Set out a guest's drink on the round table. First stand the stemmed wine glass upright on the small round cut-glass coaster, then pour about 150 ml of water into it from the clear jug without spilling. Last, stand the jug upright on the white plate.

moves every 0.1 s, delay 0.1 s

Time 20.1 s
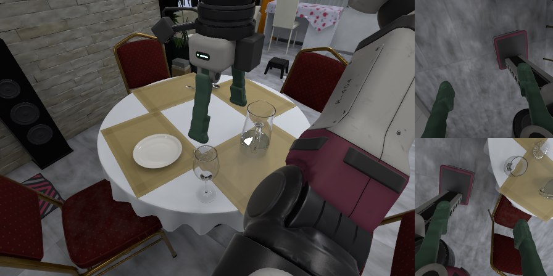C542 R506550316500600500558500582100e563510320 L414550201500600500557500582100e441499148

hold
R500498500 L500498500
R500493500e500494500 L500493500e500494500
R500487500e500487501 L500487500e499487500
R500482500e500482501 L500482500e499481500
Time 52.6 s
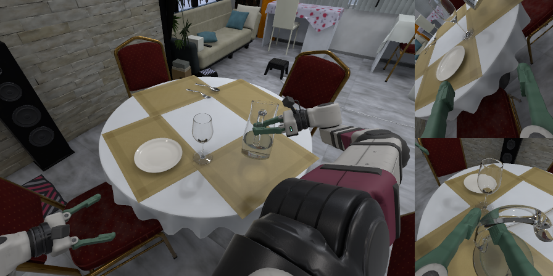C542 R540613386411542517525514596012e582570318 L430637319564545562552534422100e425588239

R500490499504500499500e499494501 L500492497e502499496
R501482499e499486501 L499485498e501487499
R501475498504500498500e501477500 L499478497e501486497
R501470497e502471500 L500473497e502489494
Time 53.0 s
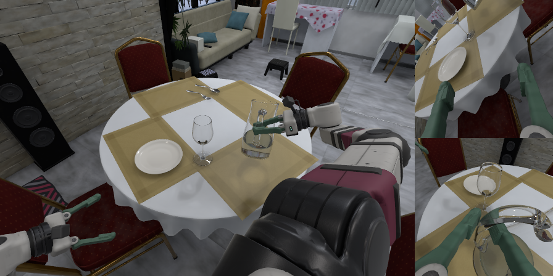C543 R540613386411541517525513596012e582569318 L430636319564545562552534422100e425589237

R500471497e502473500 L500474496e502486496
R500475498e500478501 L500478497e500481499
R501477499e500480501 L499481498e500480500
R501478499e500480500 L499480498e500481500
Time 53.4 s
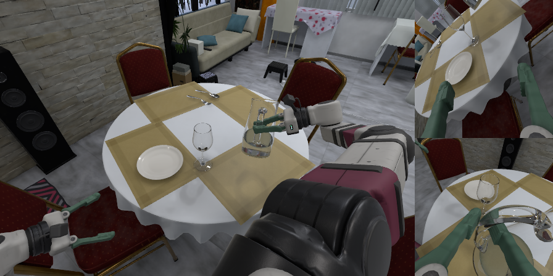C542 R540611386411542517525513596012e583568318 L430635319564545563552534422100e426590237

R501477499e500479500 L500479498e500481499
R500476498e500479501 L500480497e500481500
R500476497e500480501 L499480496e500481500
R500477497e499481500 L499480497e500479500
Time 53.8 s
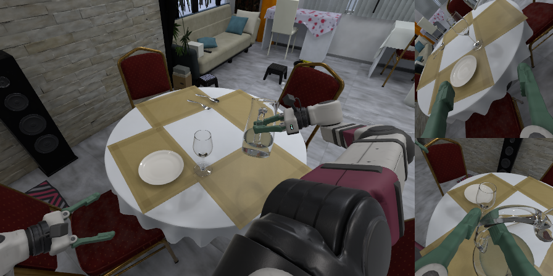C542 R540612386411542517525513596012e583569318 L430635319564545562552534422100e426591237

R501481498e498485500 L499485497e498473504
R501488499e497495501 L500492498e498478505
Le499491502
L499499498
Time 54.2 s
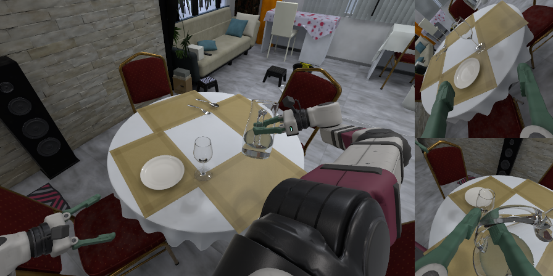C542 R540614386411542517525513596012e582571318 L430637319564545563552534422100e425589239

hold
R500495498
hold
R499496497
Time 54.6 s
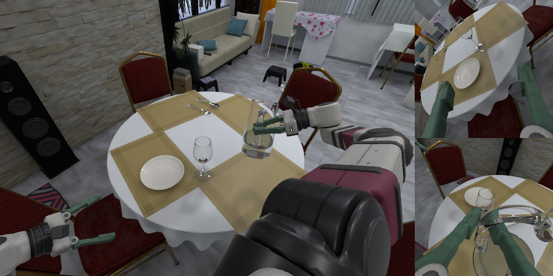C542 R540613386411542518525513596012e582570318 L430637319564545562552534422100e425589238

R496497496502499500500
R492497494500498502500
R487497491499497503500
R482498488498496502500
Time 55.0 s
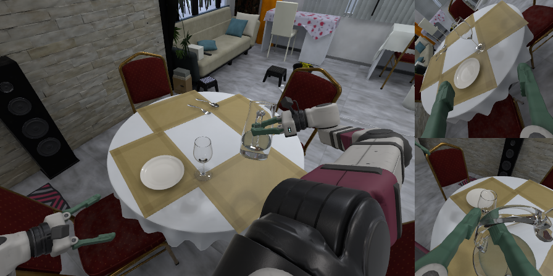C542 R537613384410540516524516596012e582571318 L430637319564545562552534422100e425589238

R478498484496496503500
R476498480495495503500
R474497477494493503500
R474495475493492503500
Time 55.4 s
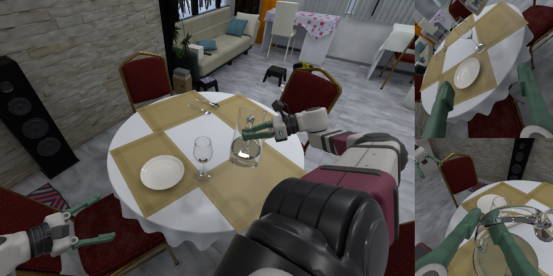C542 R527615377407536504515528595012e581574317 L430637319564545562552534422100e425589238

R475494473492492502500
R476493472492492501500
R476491472492492500500
R475489472492492500500
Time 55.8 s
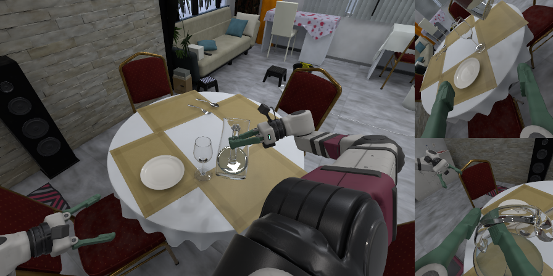C542 R515614366406532487502544590012e581574318 L430637319564545562552534422100e425589238

R474489473492492500500
R474490475493492501500
R476491478494493501500
R479492482495495500500
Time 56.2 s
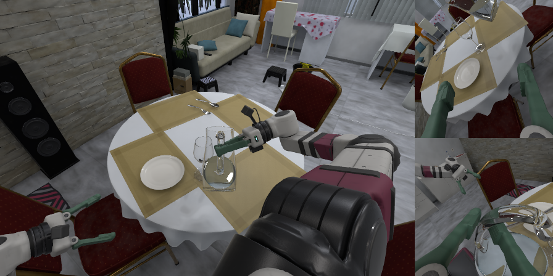C542 R505611356408529473493555583011e580575319 L430637319564545562552534422100e425589239

R482493486496496499500
R487494489498497500500
R491495492499498501500
R495496495500499500500
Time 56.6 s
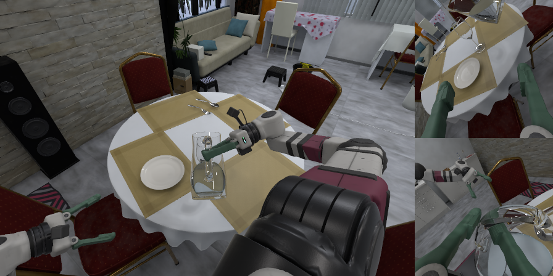C542 R497609350411527464487561578011e577579320 L430637319564545562552534422100e425589238

hold
hold
R501497498500500501500
R501497498499500501500
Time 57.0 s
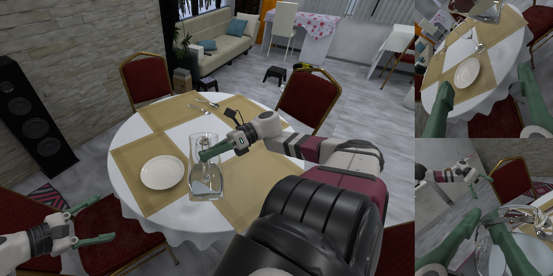C542 R496609349411527463487562577011e577580320 L430637319564545562552534422100e425589238

hold
hold
R500496499500500500500
R500495500498500500500
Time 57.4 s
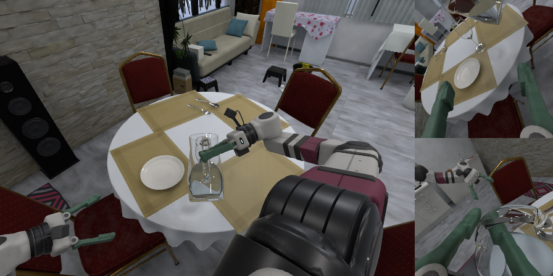C542 R496609350411526463486563576011e576581320 L430637319564545562552534422100e425589238

R501494503497500500500
R501493505496501500500
R501492506495501500500
R501491507494500500500
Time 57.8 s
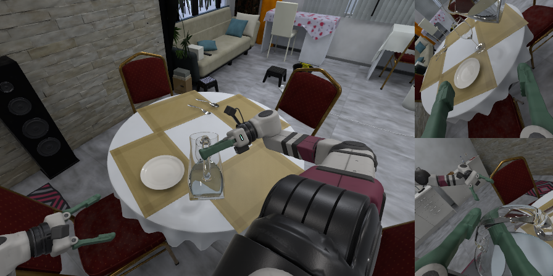C542 R496608351411524462487567573011e575581321 L430637319564545562552534422100e425589238

R500492507494500499500
R500492507494501499500
R501492507494501499500
R501492506494501499500
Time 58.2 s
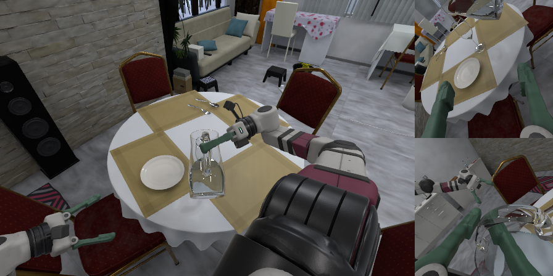C542 R496606356411521460489575565011e570583324 L430637319564545562552534422100e425589238

R501493505495501500500
R500493503497501500500
R500495500
R500496498499500500500
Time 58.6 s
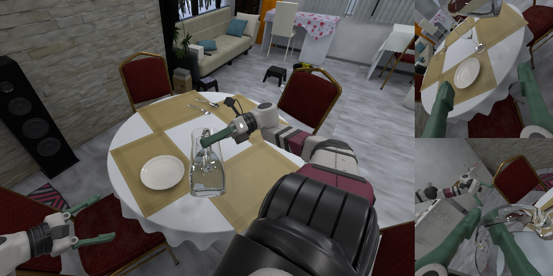C542 R496604358411519459490579560011e568584325 L430637319564545562552534422100e425589238

hold
R501496498499500500500
R501496498
hold
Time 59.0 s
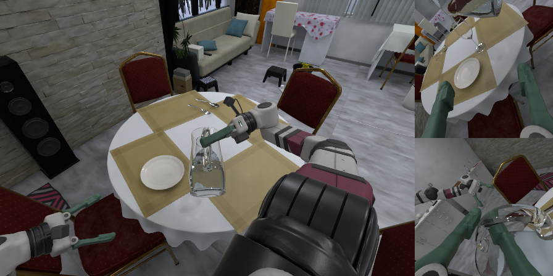C542 R496604359411519459490580559011e568584325 L430637319564545562552534422100e425589238

hold
R500496497
R500495496
R500495496
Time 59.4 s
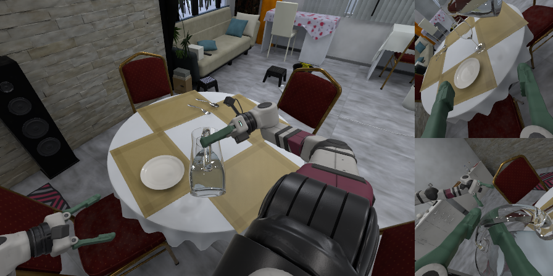C542 R496604359411519459490580559011e568584325 L430637319564545562552534422100e425589238

hold
R501496497
hold
hold
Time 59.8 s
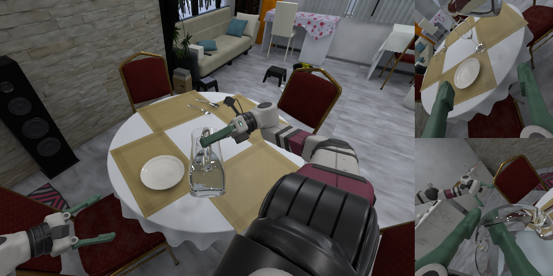C542 R496604358411519459490580559011e569584325 L430637319564545562552534422100e425589238

hold
hold
hold
hold
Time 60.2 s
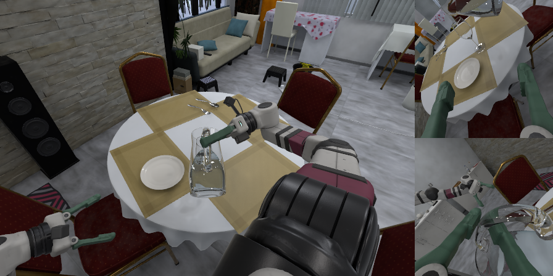C542 R496604358411519459490580559011e569584325 L430637319564545562552534422100e425589238

hold
R501495499499499500500
R501494501
R500493503499498500500
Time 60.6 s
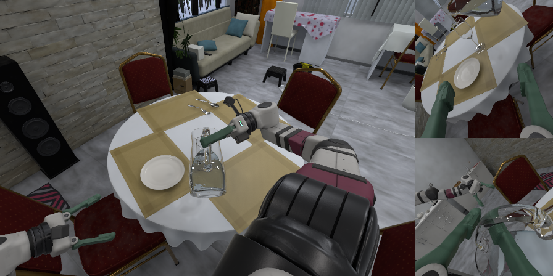C542 R496604358411519458490580559011e568584326 L430637319564545562552534422100e425589238

R500492504498498499500
R500493503497499499500
R500493502497500500500
R500494501
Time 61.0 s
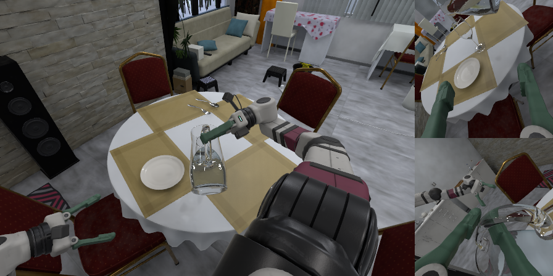C542 R497602361412519456489582556011e564584328 L430637319564545562552534422100e425589238

R500493500498500500500
R500493500496500500500
R500494500496500500500
R500494500497500500500
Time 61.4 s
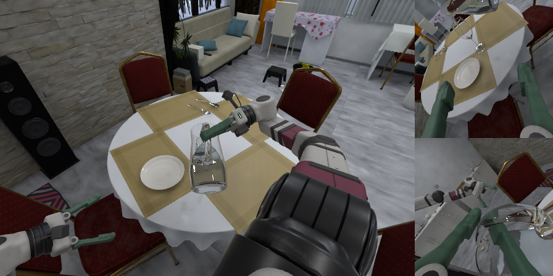C542 R496601362412517455489584553011e562585329 L430637319564545562552534422100e425589238

R500494500
R500494500498501500500
hold
hold
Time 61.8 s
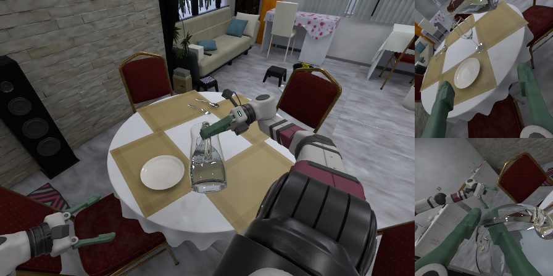C542 R496600363412516455490586550011e561585330 L430637319564545562552534422100e425589238

hold
hold
hold
hold
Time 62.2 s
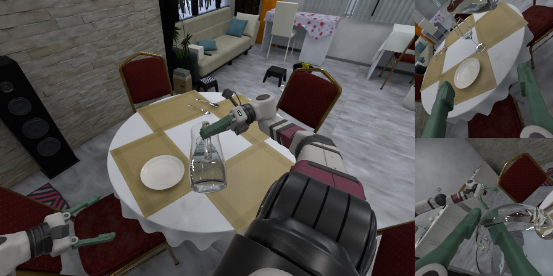C542 R496600363412516455490586550011e561585330 L430637319564545562552534422100e425589238

R500496498499499500500
hold
R500496497499500500500
hold
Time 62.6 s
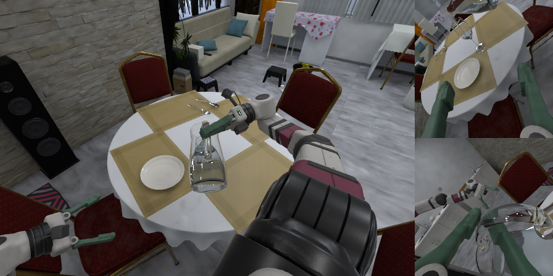C542 R496600363412516454490586550011e561585330 L430637319564545562552534422100e425589238

hold
R501496498
hold
hold
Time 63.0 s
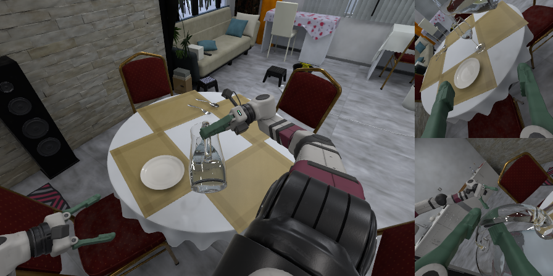C542 R496600363412516454490586550011e561585330 L430637319564545562552534422100e425589239

hold
hold
hold
hold
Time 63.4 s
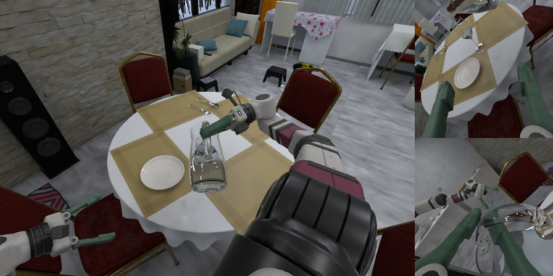C542 R496600363412516454490586550011e561585330 L430637319564545562552534422100e425589238

hold
hold
hold
R500495499498500500500
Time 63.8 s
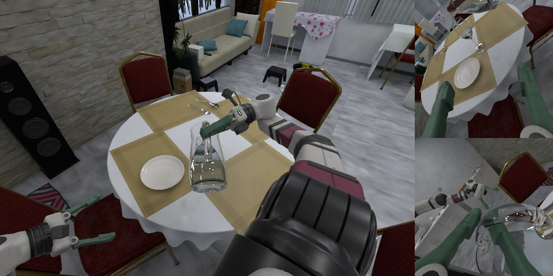C542 R496600363412516454490586550011e561585330 L430637319564545562552534422100e425589238

R500494500497500499500
hold
hold
hold
